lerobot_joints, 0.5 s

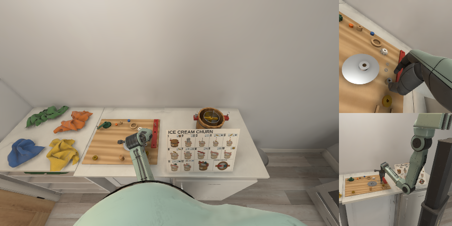R joints 2 2 111 -20 -81 31, 572 -69 73, 0 0 -100, 81 -58 0, 20, tips 20 29 148, 20 83 150, 8 52 89, -13 48 79. Torso joints 804. Base. Head -25 49. Camera 101 -34 872, 60 -28 -75, -43 -90 0
{"j1.pos": 2.0, "j2.pos": 2.0, "j3.pos": 111.1, "j4.pos": -19.6, "j5.pos": -81.4, "j6.pos": 31.1, "grip.pos": 17, "thumb_x.pos": 19.6, "thumb_y.pos": 29.1, "thumb_z.pos": 148.4, "index_x.pos": 20.1, "index_y.pos": 83.4, "index_z.pos": 149.9, "middle_x.pos": 8.4, "middle_y.pos": 52.0, "middle_z.pos": 89.1, "ring_x.pos": -13.3, "ring_y.pos": 48.1, "ring_z.pos": 79.3, "t1.pos": 804.3, "forward.pos": 0.0, "left.pos": 0.0, "turn_left.pos": 0.0, "pan.pos": -25.4, "tilt.pos": 48.6}

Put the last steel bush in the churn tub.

{"j1.pos": 2.1, "j2.pos": 1.2, "j3.pos": 108.9, "j4.pos": -19.7, "j5.pos": -78.4, "j6.pos": 32.0, "grip.pos": 17, "thumb_x.pos": 19.8, "thumb_y.pos": 29.3, "thumb_z.pos": 148.4, "index_x.pos": 20.0, "index_y.pos": 83.2, "index_z.pos": 149.8, "middle_x.pos": 8.3, "middle_y.pos": 52.5, "middle_z.pos": 88.5, "ring_x.pos": -13.3, "ring_y.pos": 48.6, "ring_z.pos": 78.9, "t1.pos": 804.3, "forward.pos": 0.0, "left.pos": 0.0, "turn_left.pos": 0.0, "pan.pos": -25.3, "tilt.pos": 48.6}
